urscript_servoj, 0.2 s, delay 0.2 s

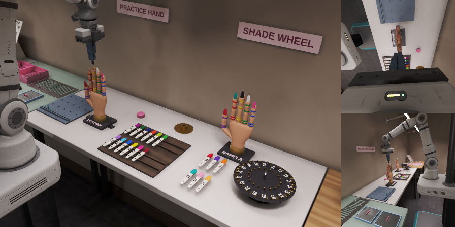R joints -10 8 107 0 65 100, 499 80 1108, 1 -1 -100, 100 1 1, 1. Torso joints 491. Base. Camera -358 -896 1558, 72 49 -49, 58 -82 4
servoj([-0.1831, 0.1402, 1.8627, -0.0077, 1.1334, 1.7498])
rq_move(252)
set_torso([0.491])
set_base([0.000, 0.000, 0.0000])

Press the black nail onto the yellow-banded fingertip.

servoj([-0.1869, 0.1533, 1.9009, -0.0080, 1.0829, 1.7540])
rq_move(255)
